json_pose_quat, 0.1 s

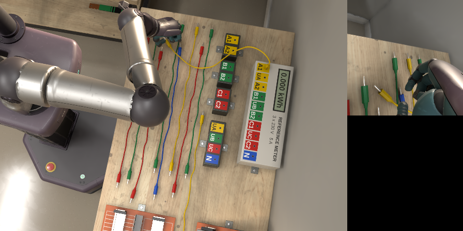R 354 330 51, 17 -23 -96, 61 79 -8, 10, tips 17 30 107, 17 65 108, 6 44 74, -10 40 66, -21 39 59. Base. Camera 540 -175 1435, -7 19 -98, 96 28 -2
{"arm": {"position": [0.354, 0.330, 0.051], "rotation": [0.118, 0.315, 0.938, -0.081], "gripper": 0.010, "thumb": [0.017, 0.030, 0.107], "index": [0.017, 0.065, 0.108], "middle": [0.006, 0.044, 0.074], "ring": [-0.010, 0.040, 0.066], "little": [-0.021, 0.039, 0.059]}, "base": [0.000, 0.000, 0.000]}

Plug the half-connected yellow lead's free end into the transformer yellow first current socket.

{"arm": {"position": [0.353, 0.329, 0.046], "rotation": [0.112, 0.320, 0.937, -0.086]}}
